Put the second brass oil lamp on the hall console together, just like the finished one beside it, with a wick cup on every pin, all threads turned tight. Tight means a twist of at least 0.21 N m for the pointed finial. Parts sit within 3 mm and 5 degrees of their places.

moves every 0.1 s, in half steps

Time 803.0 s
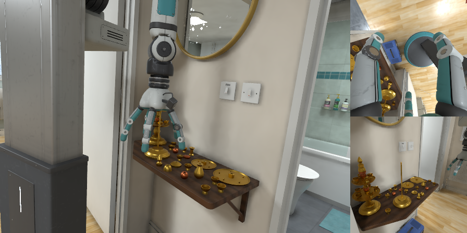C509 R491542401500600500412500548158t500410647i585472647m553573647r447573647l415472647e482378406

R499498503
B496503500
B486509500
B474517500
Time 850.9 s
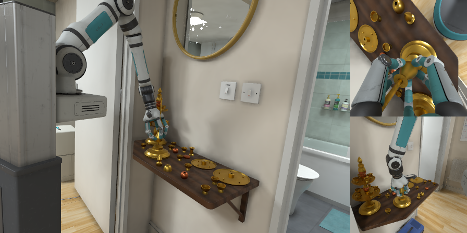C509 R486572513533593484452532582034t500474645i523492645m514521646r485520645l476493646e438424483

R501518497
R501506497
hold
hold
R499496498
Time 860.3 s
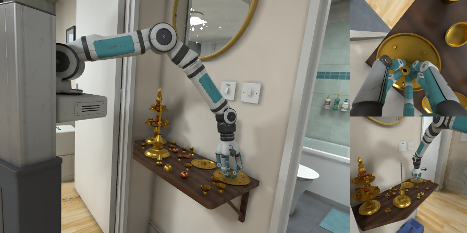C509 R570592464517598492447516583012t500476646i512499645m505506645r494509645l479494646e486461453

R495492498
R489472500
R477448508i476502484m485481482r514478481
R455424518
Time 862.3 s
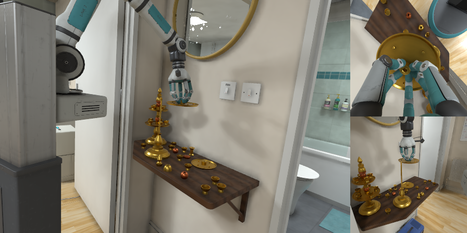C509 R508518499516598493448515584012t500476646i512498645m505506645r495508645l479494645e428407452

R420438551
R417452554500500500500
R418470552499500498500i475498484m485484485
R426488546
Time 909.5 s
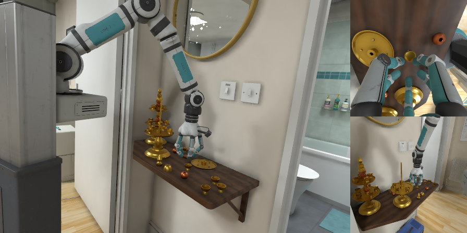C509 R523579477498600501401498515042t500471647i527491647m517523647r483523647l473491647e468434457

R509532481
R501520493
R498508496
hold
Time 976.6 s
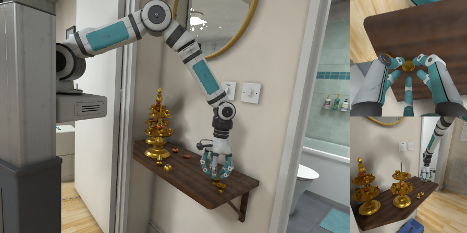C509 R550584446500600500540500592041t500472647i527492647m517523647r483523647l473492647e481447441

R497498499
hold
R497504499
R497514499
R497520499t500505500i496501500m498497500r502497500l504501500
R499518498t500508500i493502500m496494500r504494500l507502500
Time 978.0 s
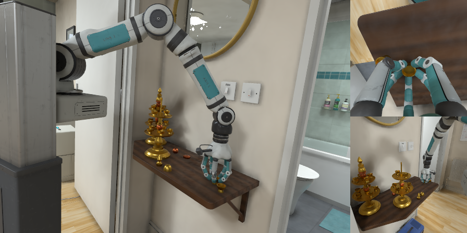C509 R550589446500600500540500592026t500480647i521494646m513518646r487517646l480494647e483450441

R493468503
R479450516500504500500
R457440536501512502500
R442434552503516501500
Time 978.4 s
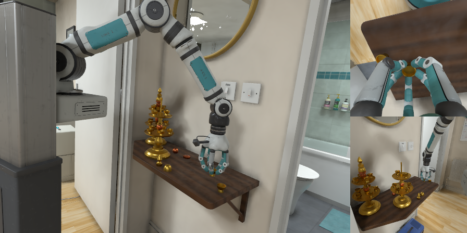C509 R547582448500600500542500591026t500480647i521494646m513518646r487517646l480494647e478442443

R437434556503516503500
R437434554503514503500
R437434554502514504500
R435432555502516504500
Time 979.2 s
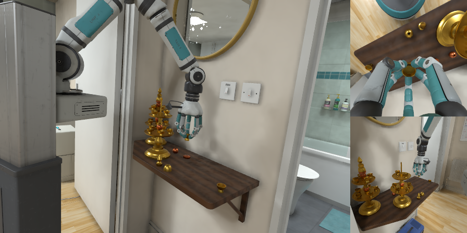C509 R520554472498600504562499578026t500480647i521494646m513518646r487517646l480494647e451417450

R437432556503516503500
R438436558502514505500
R440438562502514505500
R443440564502516504500
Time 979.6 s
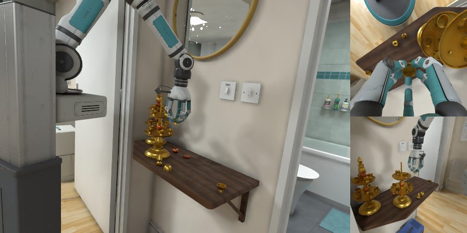C509 R505538487496600505572499570026t500480647i521494646m513518646r487517646l480494647e437410451

R447442567502516504500
R455452566502512504500
R463466560502510504500
R474482544501508502500
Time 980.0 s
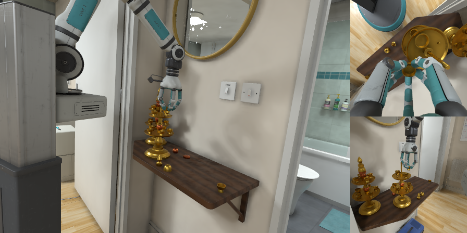C509 R496529499495600506578500563026t500480647i521494646m513518646r487517646l480494647e429407451

R483498527501506502500
R490506513
R497504503
hold
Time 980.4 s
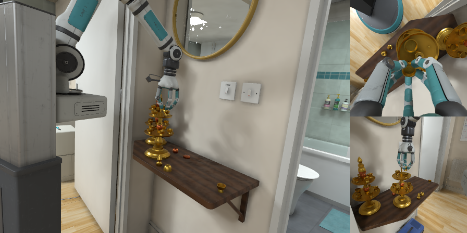C509 R492529505494600506580501560026t500480647i521494646m513518646r487517646l480494647e428408453

Ri488502494m492491495r508491494
R499500498
hold
R499498498
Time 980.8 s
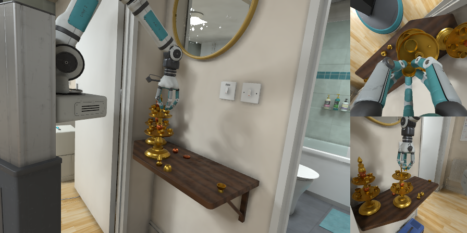C509 R493529505494600506580501560026t500480647i521493646m513518646r487518646l479494647e429408453

hold
hold
R501498497
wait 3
R501510497
R501522497
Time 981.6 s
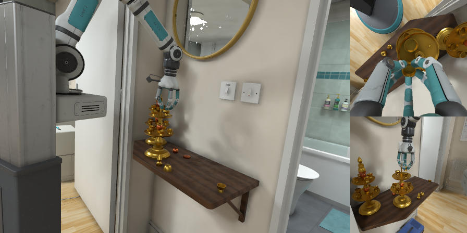C509 R493529505494600506580501560026t500480647i521493646m513518646r487518646l479494647e429408453

R501524497
R501518497l514503493
R499514498
R499512498
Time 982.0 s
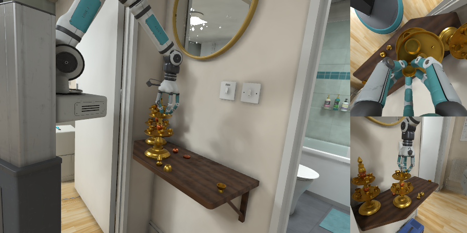C509 R493535504494600506580501560026t500480647i521493646m513518646r487518646l480494647e432409455

R499506498
hold
hold
Rt500505498i494502498m496495498r504495498l507502497
Rt500501500i499500500m500499500r500499500l501500500
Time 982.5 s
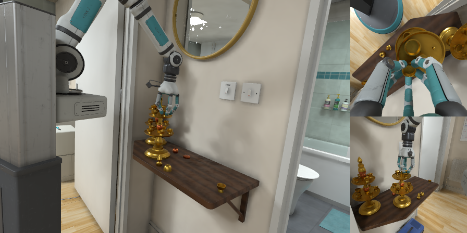C509 R493536505494600506580501560027t500480647i521493646m513518646r487518646l480494647e432409455

Rt500499500i501500500m500501500r500501500l499500500
Rr500501500
Rt500499499i501500499m500501499r500501499l499500499
R499500498t500499499i501499499r499501499
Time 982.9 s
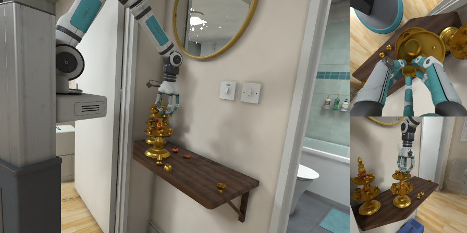C509 R493535505494600506580501560030t500479647i523493647m514519647r486519647l478493647e432409455

Rt500495499i505498499m503504499r497504499l495498499
Rt500494500i506498500m504505500r497504500l495498500
Rm503504500l496498500
Ri502499501m501501501r499501501
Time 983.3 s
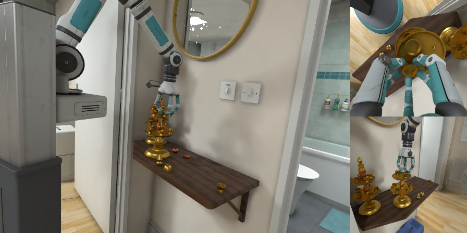C509 R493536505494600506580501560039t500474646i527491646m517523646r484522646l474492646e432409455

Ri499500500m499499500
hold
Rm499499500
hold
R501490493t500499500
R505476487
R515474465m500501500
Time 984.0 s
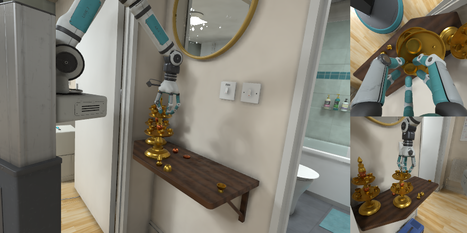C509 R494533503494600506580501560040t500472647i527491646m517523647r483523647l473491646e431409454

R528486435
R541502414501498497500
R547516409
R550530415497500499500
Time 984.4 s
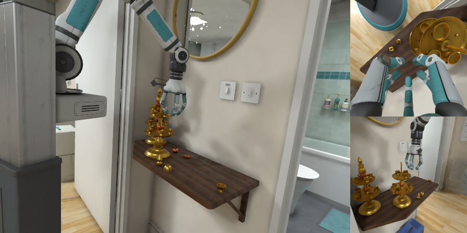C509 R502533488495600507579500561041t500471647i527491646m517523647r483523647l473491646e433408449

R554540424
R556550429497500497500
R557554431
R556556434497500497500
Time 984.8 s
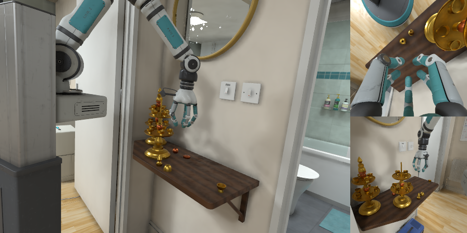C509 R514544472495600506579500561041t500471647i527491646m517523647r483523647l473491646e444413447

R557556436497500497500
R558558437497500497500
R556558438497500497500
R556556438
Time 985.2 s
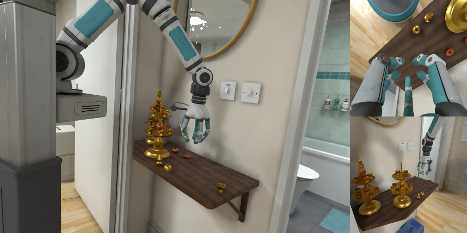C509 R527556459496600504579501561041t500471647i527491646m517523647r483523647l473491646e458422445

R555556436498502495500
R557556436496502495500
R557556436497500497500
R556556438497500497500
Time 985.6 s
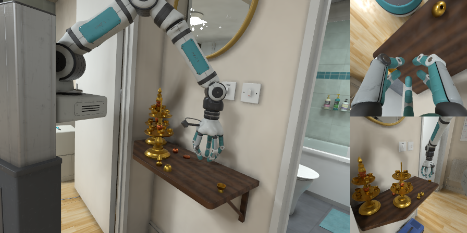C509 R538567447498600502580500560041t500471647i527491646m517523647r483523647l473491646e471433440

R554552439
R548548446498500496500
R539542454498500496500
R527534468
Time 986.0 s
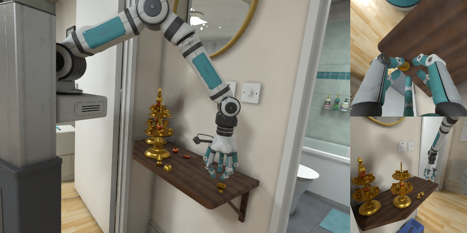C509 R551580434499600501580500560041t500471647i527491646m517523647r483523647l473491646e480445434

R516526482
R506518493
hold
R497500499
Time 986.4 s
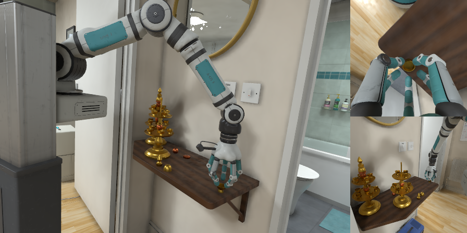C509 R553584431500600501580500560041t500471647i527491646m517523647r483523647l473491646e482449433

hold
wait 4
R496498502
hold
hold
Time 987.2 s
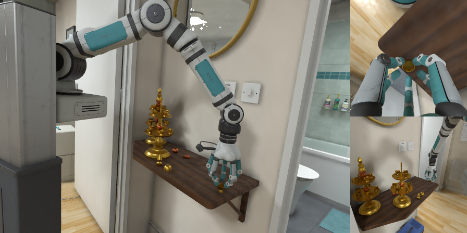C509 R553584431500600501580500560041t500471647i527491646m517523647r483523647l473491646e482449433

hold
R498508501
R498518501t500502500m499498500r501498500l501500500
R500520500t500505500i496501500m497496500r503495500l504501500
R499514498497500499500t500508500i493502500m495493500r505493500l508503500
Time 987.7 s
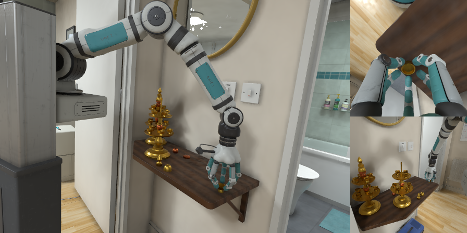C509 R553588431500600501580500560038t500473647i527491646m516522647r484521647l474491646e483451433

Rt500510500i490503500m494491500r504495499l510503500
R496500502500500500500t500505500i491503500m497495500r504495499l504502500
R498498501t500499499i501500500m500500499r501499499l502501500
Rt500505497i496502497m496494496r505494497l505501497
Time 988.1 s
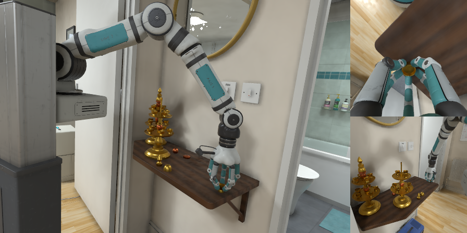C509 R553589431500600500580500560030t500477648i521493648m513519648r486519648l479493647e484452433

Rt500509496i492503495m493490494r507490494l510503495
Rt500512495i487504493m491488493r509488493l512504493
R496494500i488504494
R493478503t500510495
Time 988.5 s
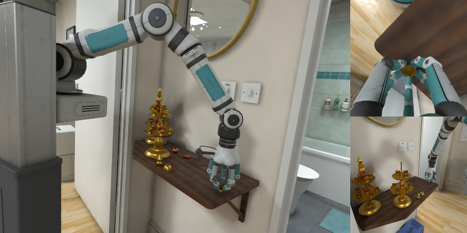C509 R553589431500600500580500560027t500478647i521493646m512518647r487518647l481494646e484452433

R487460510
R464448527499500498500m492488493
R441442544
R428440556499498498500
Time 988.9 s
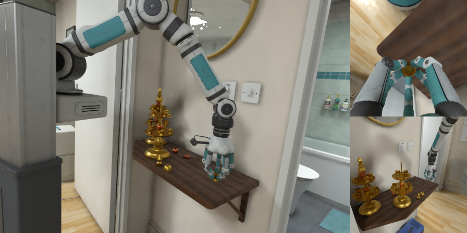C509 R548581435500600500580500560027t500479647i520493646m512518647r487518647l481494646e477441436

R426444559499498498500
R425446557
R427446556500498500500
R427444556499498498500
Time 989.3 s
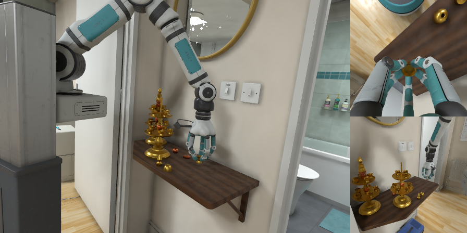C509 R530567449502600499579499561027t500479647i520493646m512518647r487518647l481494646e464426443

R426444559
R426444559
R427446556500498500500
R427446556
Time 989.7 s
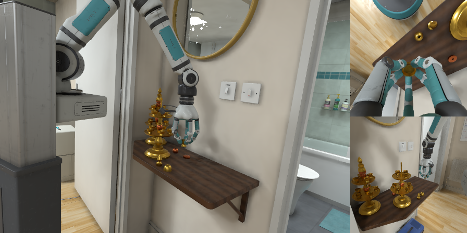C509 R515556462504600498578498562027t500479647i520493646m512518647r487518647l481494646e449415447

R427446558499500498500
R428446560i489505494m493488493r507488493
R428446560500498500500
R430446559498498501500
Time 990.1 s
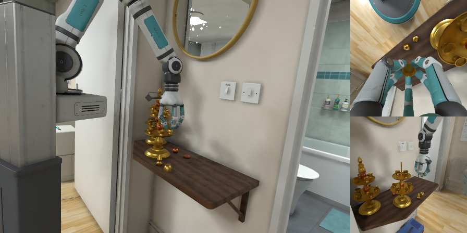C509 R499545474506600497578497563027t500479647i521493646m512518647r487518647l481494646e432408448

R431446561
R432448563500498500500
R433448567500498500500
R434450568
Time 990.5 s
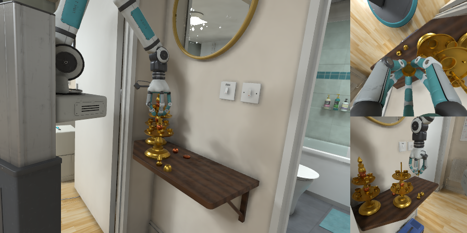C509 R484533488507600496577497563027t500478647i521493646m512518647r487517647l481494646e418404445

R438452573498500501500
R446458581
R457464587
R488478591499498503500
